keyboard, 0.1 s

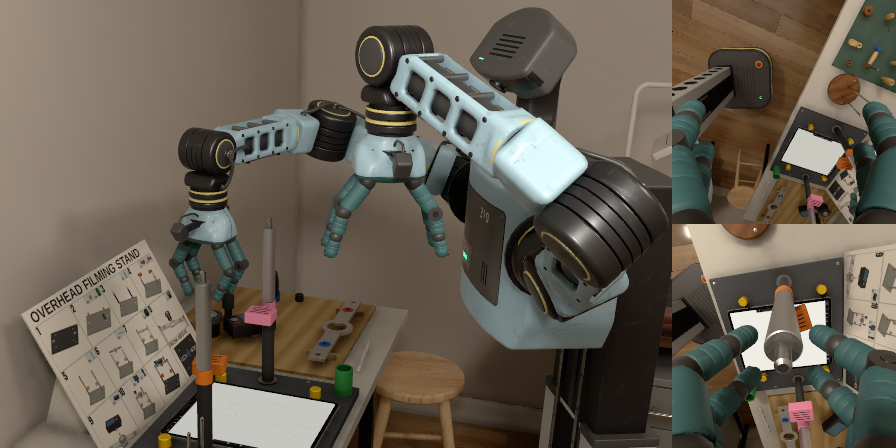R -186 488 1225, 0 100 0, -92 0 40, 37, tips 19 -27 131, 19 26 131, -19 27 131, -19 -26 131. L 69 308 937, 0 100 0, -99 0 -11, 112, tips 19 66 131, 19 -66 131, -19 -66 131, -19 66 131. Base. Camera 820, 1 29 96, 100 -4 0

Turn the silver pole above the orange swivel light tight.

R> x23 thumb 0 3 0 index 0 -3 0 middle 0 -3 0 ring 0 3 0
